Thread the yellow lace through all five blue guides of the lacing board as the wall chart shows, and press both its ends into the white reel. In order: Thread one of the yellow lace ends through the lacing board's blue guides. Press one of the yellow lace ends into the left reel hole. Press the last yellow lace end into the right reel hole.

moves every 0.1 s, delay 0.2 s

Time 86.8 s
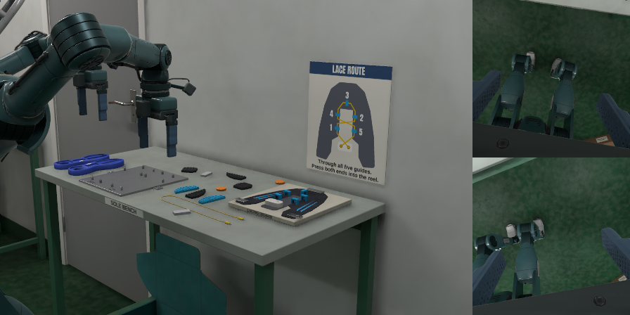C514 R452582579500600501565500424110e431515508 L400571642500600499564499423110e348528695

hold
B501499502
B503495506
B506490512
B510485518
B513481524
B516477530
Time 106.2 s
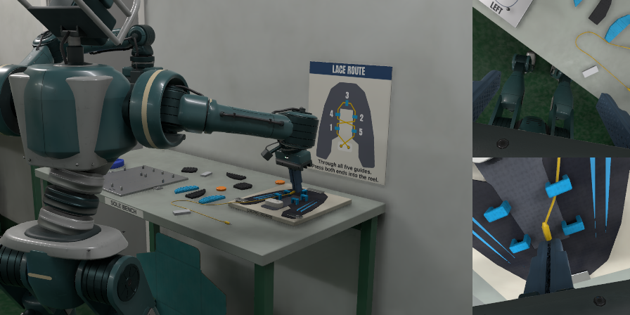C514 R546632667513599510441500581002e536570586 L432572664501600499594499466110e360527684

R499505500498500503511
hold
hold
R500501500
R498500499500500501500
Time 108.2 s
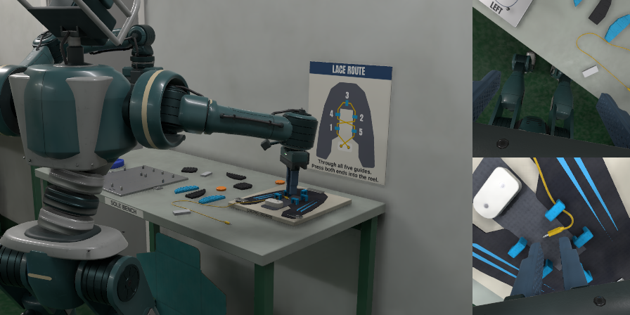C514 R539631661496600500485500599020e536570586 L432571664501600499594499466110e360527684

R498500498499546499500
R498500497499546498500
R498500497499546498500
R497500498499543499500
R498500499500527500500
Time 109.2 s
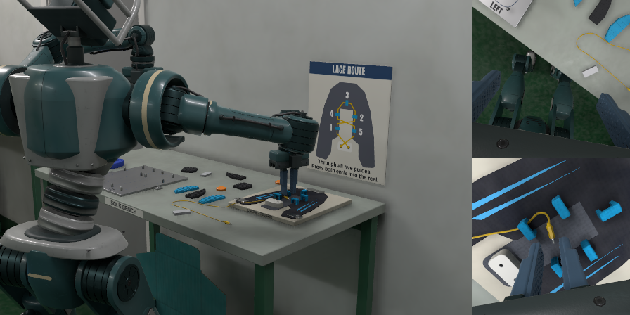C514 R537631659500600500590500543020e536571584 L432571664501600499594499466110e360527684

R501513501500500500500
R500508500
R500503500
R500501500500500500487
hold
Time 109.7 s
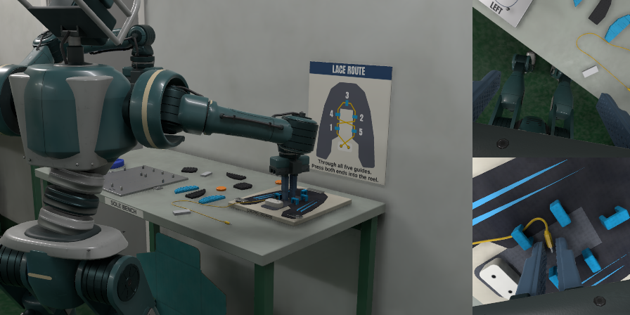C514 R538636659500600500590500543013e536572585 L432572664501600499594499466110e360527684

hold
hold
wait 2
R500496500
R500491500500497500500
R501486501500481500500
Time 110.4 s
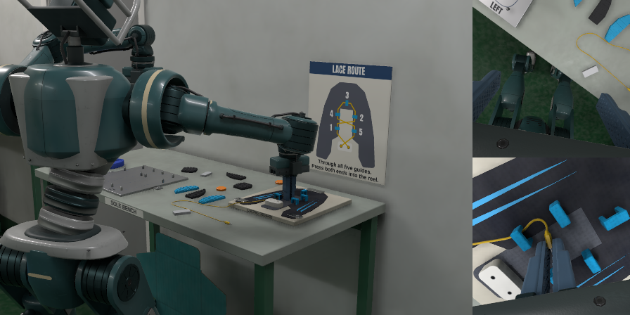C514 R538636659500600500590500543005e536572585 L432571664501600499594499466110e360527684

R503484502500464500500
R507486505500456500500
R511490509500454500500
R514496511500454501500
R514502510500454500500
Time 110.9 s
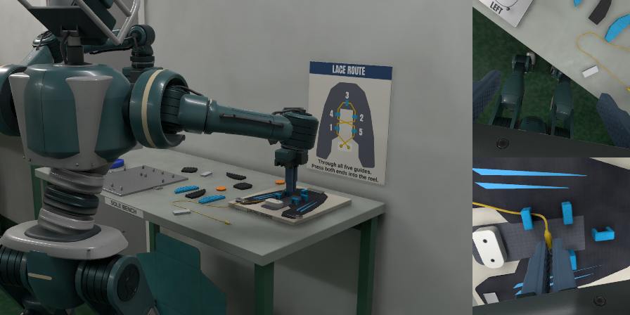C514 R540629661500600500556500583005e536570585 L432571664501600499594499466110e360527684

R510509507500454500500
R506514504500454500500
R502515501500454500500
R500512500500457500500
R500508500500473500500
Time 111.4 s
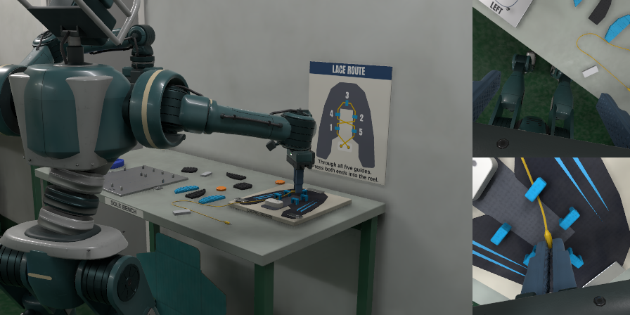C514 R545633665500600500473500596005e535571591 L432571664501600499594499466110e360527684

R500505500500490500500
hold
R500501500500500500510
R500501500500500500507
hold
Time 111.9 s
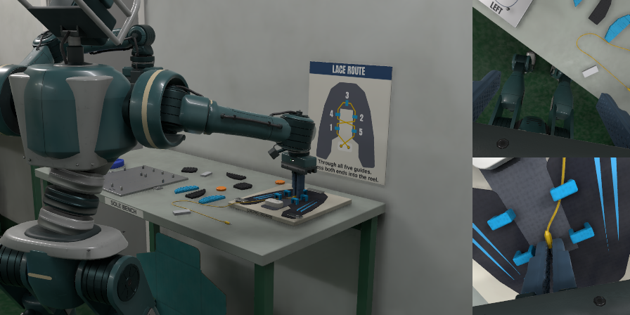C514 R545636665500600500443500582007e535572591 L432571664501600499594499466110e360527684

hold
R499499499500500501500
R491497493497500505500
R484496489494500508500
R488497492496500506500
R495498497
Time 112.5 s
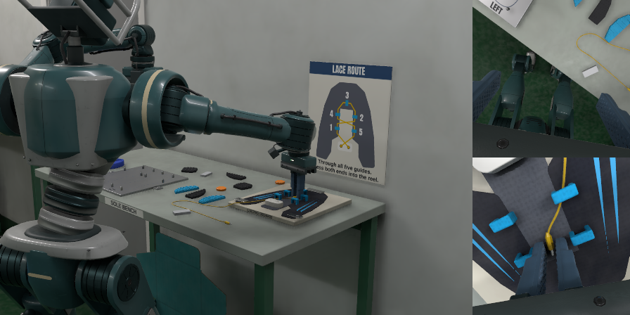C514 R543636664497600498443500582012e535572591 L432571664501600499594499466110e360527684

R499500499499500501500
hold
hold
R500502501500501500500
R500504501
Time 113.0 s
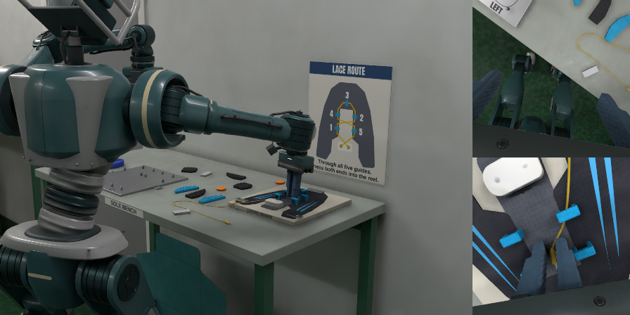C514 R540635661491599494443500582012e535572591 L432571664501600499594499466110e360527684

R501504501500501500500
R501502500500501500487
R500501500
hold
hold
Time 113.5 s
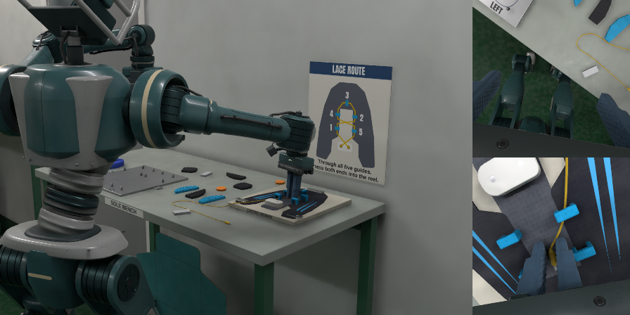C514 R540636662491599494444500583009e535572591 L432571664501600499594499466110e360527684

R500499500
R500490500497500505500
R501480498494499509500
R505480488493494511500
R511485476493488510500
